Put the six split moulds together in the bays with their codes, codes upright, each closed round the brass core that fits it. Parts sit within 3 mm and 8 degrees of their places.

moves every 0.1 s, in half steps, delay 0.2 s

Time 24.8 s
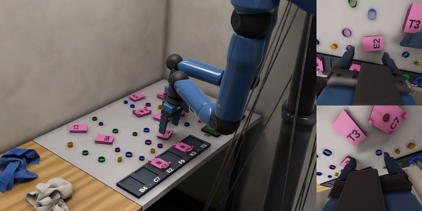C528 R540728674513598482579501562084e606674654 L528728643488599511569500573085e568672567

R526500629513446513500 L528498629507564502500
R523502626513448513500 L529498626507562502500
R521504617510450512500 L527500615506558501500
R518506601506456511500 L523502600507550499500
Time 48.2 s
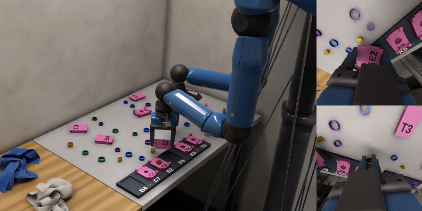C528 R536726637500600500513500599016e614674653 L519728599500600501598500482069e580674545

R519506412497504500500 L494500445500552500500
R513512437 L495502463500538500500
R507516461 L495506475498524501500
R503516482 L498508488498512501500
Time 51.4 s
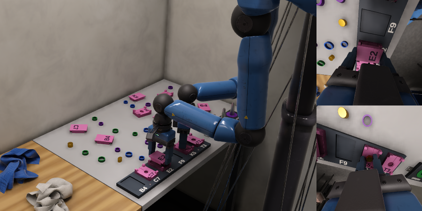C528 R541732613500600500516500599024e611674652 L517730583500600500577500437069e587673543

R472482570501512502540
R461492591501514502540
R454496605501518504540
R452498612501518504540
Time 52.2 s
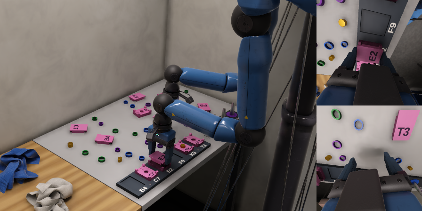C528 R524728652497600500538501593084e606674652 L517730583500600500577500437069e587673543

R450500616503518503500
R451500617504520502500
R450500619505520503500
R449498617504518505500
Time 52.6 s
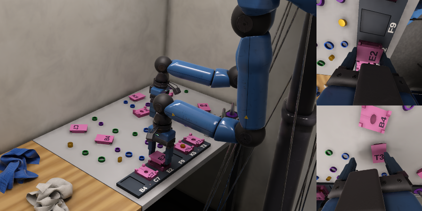C528 R513728677495600503551501586084e593672656 L517730583500600500577500437069e587673543

R449498617503518503500
R450498616504520502500
R452498615505520503500
R452500612504518505500
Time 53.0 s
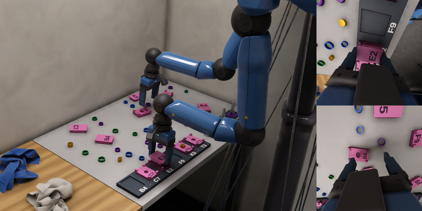C528 R503728699493600505561501579084e582669663 L517730583500600500577500437069e587673543

R457502600503516503500
R465506580504514502500
R474512557504510502500
R484516534
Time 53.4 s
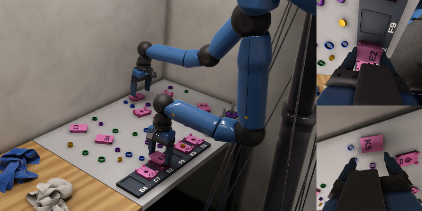C528 R492729724492599508572500570084e565657679 L517730583500600500577500437069e587673543

R493514514501502502500
R497510503
R500506500
R502502499500500500500
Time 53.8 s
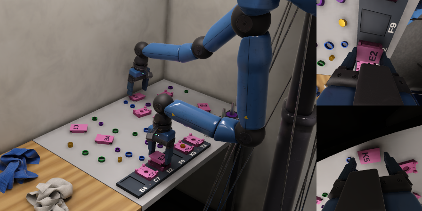C528 R490733729492599509573500568084e560653682 L517730583500600500577500437069e587673543

hold
hold
R499508498 L500504500
R500518497 L500510500
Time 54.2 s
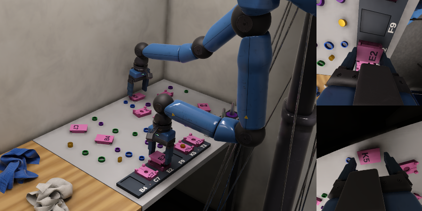C528 R490733728492599509573500568084e561653682 L517730583500600500577500437069e587673543

R502524499 L500512500
R500526500500500500481 L502510499
R500518500 L502510499
R500510500 L500512500
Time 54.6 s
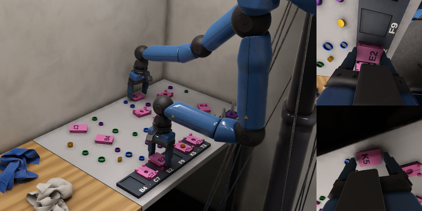C528 R490738728492599509573500568084e559651684 L517733583500600500577500437069e587673543

R500506500 L500514500
L502512499
hold
R500500500 L502508499
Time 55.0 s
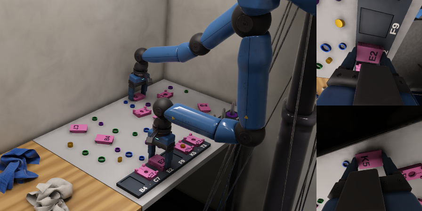C528 R490739728492599509573500568069e558650684 L517734583500600500577500437069e587673543

hold
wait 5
R498500501
hold
hold
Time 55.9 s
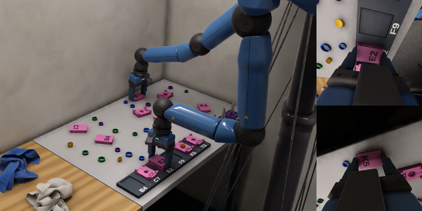C528 R490739728492599509573500568068e558650684 L517734583500600500577500437068e587673543

L502504499499500498506
L502502499499500498512
L502500499
hold
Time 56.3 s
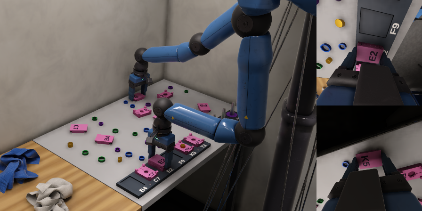C528 R490739728492599509573500568068e558650684 L517734583500600500577500437070e586673543

hold
L500496500
R500492500 L500482500
R500480497 L500470503500502500460
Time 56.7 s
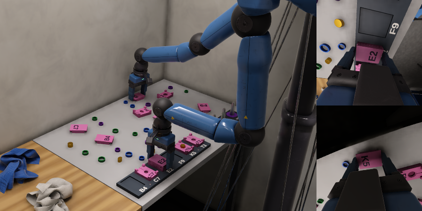C528 R490739728492599509573500568068e558650684 L518734583500600500577499437081e586673543

R504462489500496500500 L498474510500508500460
R511452476500490500500 L496484517500516500460
R522456448500478500500 L495492525500522500500
R534466418500464500500 L493496532501526502460
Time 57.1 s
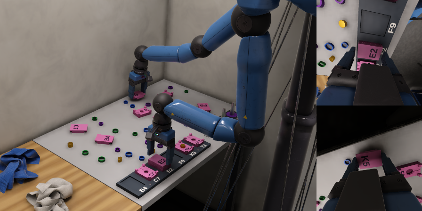C528 R491734727491599509572500570068e563655680 L517730584500600500575499433079e585673543

R543482395500456500500 L492498535500530500473
R550494384500452500500 L492498535500532500500
R552500380499450498500 L491498536502532499500
R550502379499448498500 L491500536502530499500
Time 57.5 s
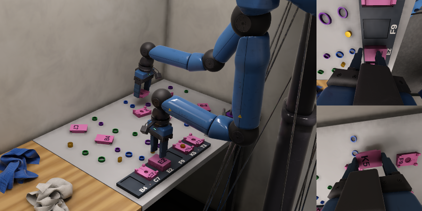C528 R499727708489599506550500586068e579667667 L515729591500600499559499419031e580674546

R550502379500448500500 L491500536500530500500
R550502379500448500500 L491500536500532500500
R552502380499450498500 L494500536500532500500
R552502380499450498500 L494502533501530502500
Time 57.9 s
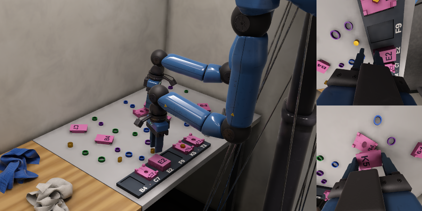C528 R510727682487599502514499599068e596673656 L513729599500600499538499408031e574674550

R553502379499448498500 L494506531501528502500
R550502379499448498500 L493508526500522500500
R550502379498450501500 L495512519502516499500
R552502380498450501500 L496514511502510499500
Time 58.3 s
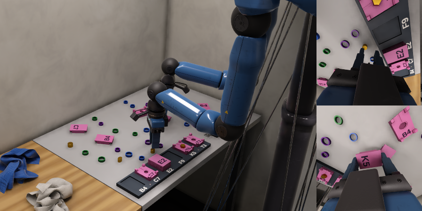C528 R522727656488599498476499597068e609674652 L512730606500600500517500401031e571674554

R552500380499450498500 L498514504500504500500
R550500384499450498500 L500510503
R544502396497456500500 L500504500
R537502413497464500500
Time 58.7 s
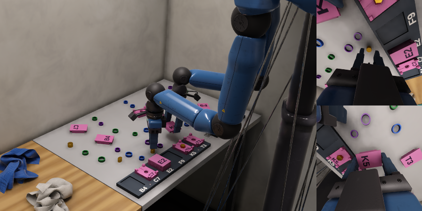C528 R533727631490599494442499582068e617674654 L511733609500600500510500401031e570674555

R528504436499474498500
R518506459499482498500 L500500500
R508508478
R502510493
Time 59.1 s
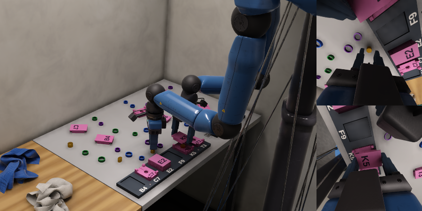C528 R541728614492599492424499565068e617674655 L511733609500600500510500401031e570674555

R500508500
R500506500
R500502500500498500500
hold
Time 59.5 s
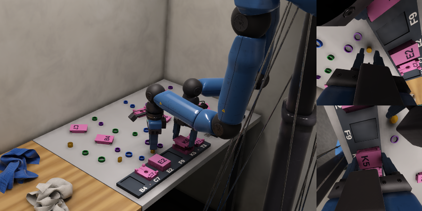C528 R541730613492599491423500564068e616674655 L511733609500600500510500401031e570674555

hold
hold
R500504500 L500508500
R503508500500498500500 L502516499
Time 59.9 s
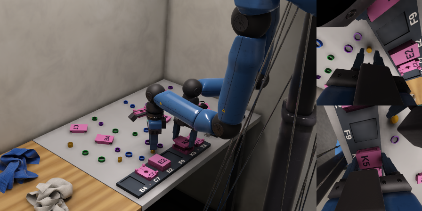C528 R541730613492599491422500563068e616674655 L511733609500600500510500401031e570674555

R503510500 L503520500
R500510500 L501520502500500500478
R500512500 L500516500
R500512500 L500510500
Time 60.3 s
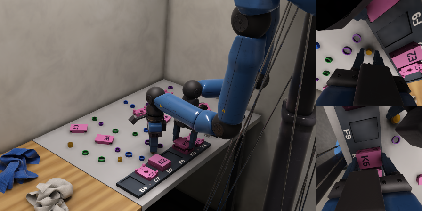C528 R541732613493599491422500562068e617674655 L511737609500600500510500401031e570674555

R501514502 L500504500
R500512500
R500508500
hold
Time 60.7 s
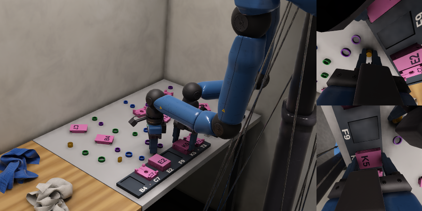C528 R541734613492599491422500562068e617674655 L511739609500600500510500401017e570674555

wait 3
R500504500500500500506
R500502500500500500512
hold
hold
R500500500
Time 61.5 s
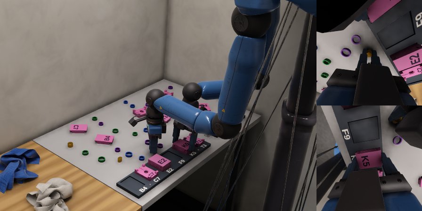C528 R541734613492599491422500562070e617674655 L511739609500600500510500401016e570674555

R500496500
R501480502
R499468506500502500483
R492472525502516499500
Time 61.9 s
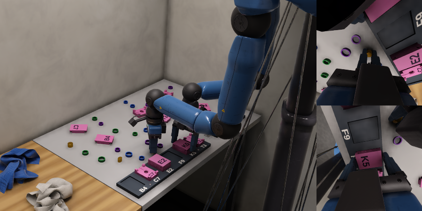C528 R541733613492599491422500562080e617674655 L511739609500600500510500401016e569674555

R485484551502532499500 L500498500
R477494576503546497500 L500490500
R472498592503558495500 L501480502
R468498603503566495500 L508466504
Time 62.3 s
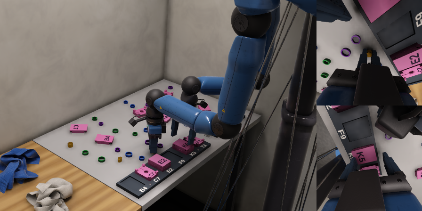C528 R540729618492599492430500571070e618674655 L511738609500600500510500401016e569674555

R468500609503570495500 L519456508
R466500613503572495500 L542456517
R466500613503572495500 L567464528
R468498612501570494500 L586478538
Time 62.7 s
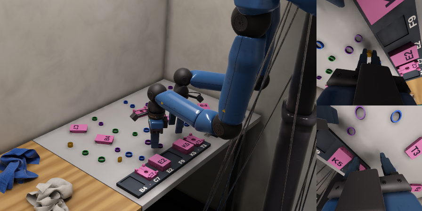C528 R532728643494600498477501597063e614674652 L514730610500600500511500401016e571674553

R468500606501568494500 L597492542
R470504597501562494500 L600500543
R475508580502552496500 L598502541
R482514554500536497500 L587504537
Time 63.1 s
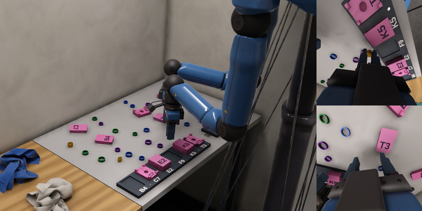C528 R525729667498600500529501596063e603674653 L533726619500600499510499401016e575674550

R490518532500520500500 L572506531
R496516514500508500500 L552510522
R500512503 L533514515
R500506500 L515514506
